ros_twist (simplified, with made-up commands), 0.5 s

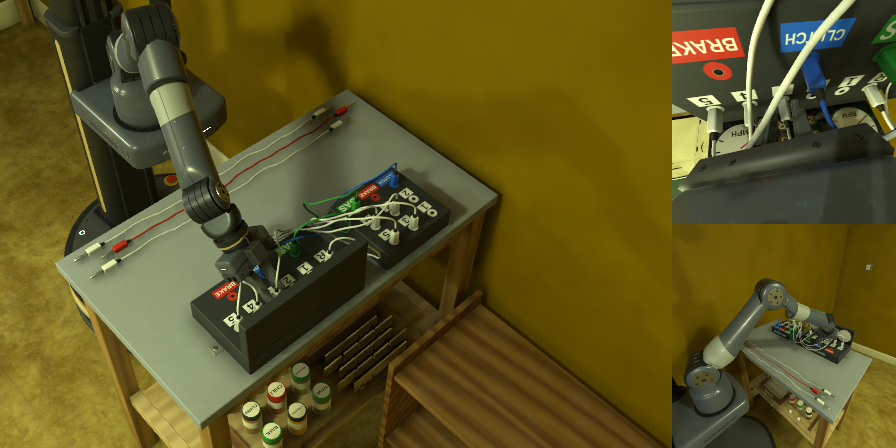R 727 -159 874, 60 16 -79, -26 96 0, 23. Base. Camera 1470 -730 2144, -47 46 -75, 68 73 2

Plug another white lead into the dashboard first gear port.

twist: {linear: {x: -0.075, y: -0.022, z: 0.087}, angular: {x: -0.05, y: 0.04, z: 0.03}}
gripper: {position: 0.025}
cmd_vel: {linear: {x: 0.000, y: 0.000}, angular: {z: 0.000}}
